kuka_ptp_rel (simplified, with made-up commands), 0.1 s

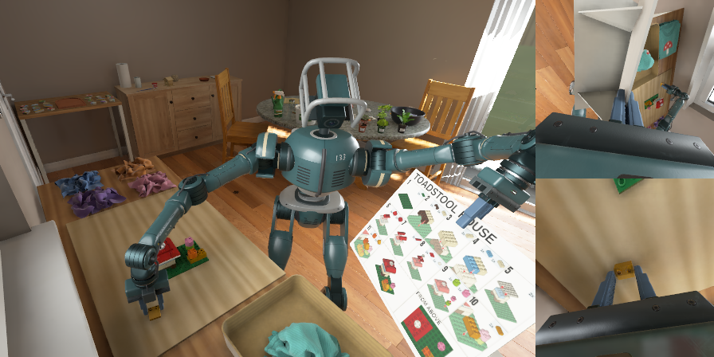R joints 76 47 -75 42 -100 86 -35, 567 -489 41, 0 0 -100, -49 87 0, 34. L joints 131 39 -112 52 138 -99 34, 542 279 430, 13 -48 -87, 24 -83 50, 3. Torso joints 307. Base. Camera 1103 -117 828, -86 -7 -50, -10 99 3

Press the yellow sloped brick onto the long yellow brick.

R: PTP_REL {A1 -0.03, A2 -0.11, A3 -0.01, A4 -0.17, A5 -0.01, A6 -0.06, A7 -0.07}
R: GRIP(33.7)
L: GRIP(0.0)
